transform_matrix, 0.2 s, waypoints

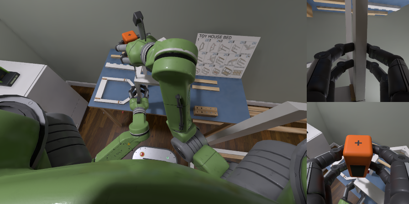R 436 129 521, 70 55 -46, 62 -78 0, 34, tips 19 -24 145, 18 27 146, -18 25 146, -18 -25 144. L 437 132 243, 94 21 -26, -21 98 2, 10, tips 18 15 146, 18 -12 144, -18 -12 144, -18 14 146. Base. Camera 92 9 814, 44 6 -90, 13 -99 0
right matrix: 0.360 0.621 0.697 0.436 0.281 -0.784 0.553 0.129 0.890 -0.003 -0.457 0.521; gripper: 0.034; thumb: 0.019 -0.024 0.145; index: 0.018 0.027 0.146; middle: -0.018 0.025 0.146; ring: -0.018 -0.025 0.144
left matrix: -0.257 -0.212 0.943 0.437 -0.036 0.977 0.210 0.132 -0.966 0.020 -0.258 0.243; gripper: 0.010; thumb: 0.018 0.015 0.146; index: 0.018 -0.012 0.144; middle: -0.018 -0.012 0.144; ring: -0.018 0.014 0.146
base: 0.000 0.000 0.000

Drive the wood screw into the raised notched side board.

right matrix: 0.375 0.610 0.698 0.439 0.287 -0.793 0.538 0.130 0.882 -0.001 -0.472 0.508; gripper: 0.020; thumb: 0.019 0.014 0.123; index: 0.018 -0.028 0.109; middle: -0.018 -0.028 0.109; ring: -0.018 0.027 0.111
left matrix: -0.257 -0.213 0.942 0.438 -0.037 0.977 0.211 0.133 -0.966 0.019 -0.259 0.244; gripper: 0.000; thumb: 0.018 -0.026 0.115; index: 0.018 0.037 0.103; middle: -0.018 0.034 0.112; ring: -0.018 -0.037 0.101
